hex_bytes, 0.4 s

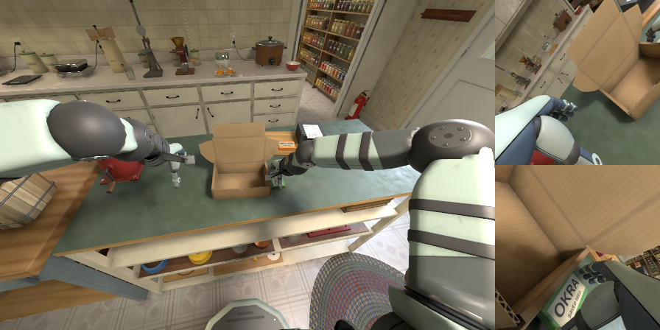R 118 517 443, -1 100 1, -15 -1 99, 81, tips 13 -15 101, 18 94 101, 3 95 102, -11 95 100. L -185 337 313, 0 100 -1, 8 -1 -100, 81, tips 13 10 103, 18 -89 104, 3 -90 105, -11 -90 102. Base. Camera 547, 0 71 71, 100 0 0

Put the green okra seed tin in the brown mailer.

80381A8D78008008000008008008008008008008008008008008008007FF8047FE800800800000800800800800800800800800800800800800800800800
